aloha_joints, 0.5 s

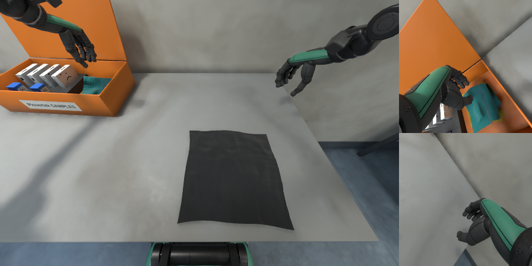R joints 89 70 -62 102 84 -68 5, 590 -291 99, -3 -1 -100, 90 43 -3, 42, tips 15 18 124, 21 75 125, 4 75 125, -13 75 121, -28 78 109. L joints 101 58 -67 74 75 -73 10, 678 388 144, -2 1 -100, -100 7 2, 26, tips 15 -26 125, 21 -67 125, 4 -67 125, -13 -68 122, -28 -69 109. Torso joints 142. Base. Head 0 38. Camera 204 3 367, 59 0 -81, 0 -100 0
[1.766, 1.017, -1.166, 1.299, 1.316, -1.272, 0.174, 0.27, 0.015, -0.026, 0.125, 0.021, -0.067, 0.125, 0.004, -0.067, 0.125, -0.013, -0.068, 0.122, -0.028, -0.069, 0.109, 1.547, 1.216, -1.079, 1.777, 1.465, -1.181, 0.088, 0.44, 0.015, 0.018, 0.124, 0.021, 0.075, 0.125, 0.004, 0.075, 0.125, -0.013, 0.075, 0.121, -0.028, 0.078, 0.109, 0.142, 0.000, 0.000, 0.000, -0.001, 0.666]

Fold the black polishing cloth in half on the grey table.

[1.762, 1.015, -1.166, 1.294, 1.316, -1.262, 0.171, 0.27, 0.015, -0.026, 0.125, 0.021, -0.067, 0.125, 0.004, -0.067, 0.125, -0.013, -0.067, 0.122, -0.028, -0.070, 0.109, 1.547, 1.209, -1.081, 1.769, 1.462, -1.182, 0.087, 0.44, 0.015, 0.018, 0.124, 0.021, 0.075, 0.125, 0.004, 0.075, 0.125, -0.013, 0.075, 0.121, -0.028, 0.078, 0.109, 0.142, -0.047, -0.016, 0.001, 0.001, 0.665]
